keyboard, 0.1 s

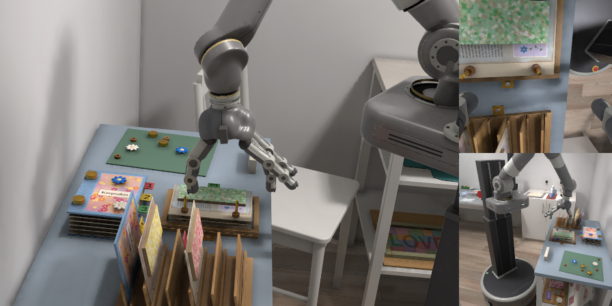R 60 737 1332, 15 99 -1, 98 -15 -9, 139, tips 0 -82 176, 30 121 160, 0 80 179, -30 124 157. Base. Camera 866, 3 45 89, 100 -7 0

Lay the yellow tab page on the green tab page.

> a4 r12 s4 x16 thumb 0 2 0 middle 0 -5 0
